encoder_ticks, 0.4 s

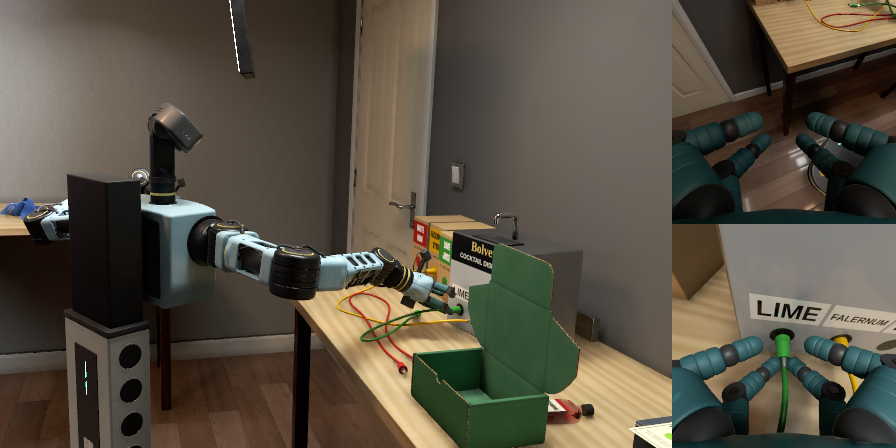R joints 87 107 -95 119 -149 43 -32, 487 -563 69, 78 -42 -47, -38 -91 18, 32, tips 19 -24 109, 19 24 109, -19 10 132, -19 -11 132. L joints 115 121 -93 138 -54 66 -125, 348 284 154, 50 -65 -57, -79 -61 0, 34, tips 19 25 110, 19 -25 109, -19 -21 131, -19 21 131. Torso joints 604. Base. Camera -846 -1390 546, 73 66 -18, 68 -74 4
3033,3263,970,3398,348,2541,1679,32,19,-24,109,19,24,109,-19,10,132,-19,-11,132,3362,3425,993,3615,1433,2798,631,34,19,25,110,19,-25,109,-19,-21,131,-19,21,131,604,0,0,2048

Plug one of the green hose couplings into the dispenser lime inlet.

3035,3283,968,3340,478,2401,1708,32,19,-24,109,19,25,109,-19,-6,123,-19,5,125,3361,3421,992,3614,1431,2795,634,33,19,25,110,19,-25,109,-19,-22,130,-19,21,130,604,0,0,2048
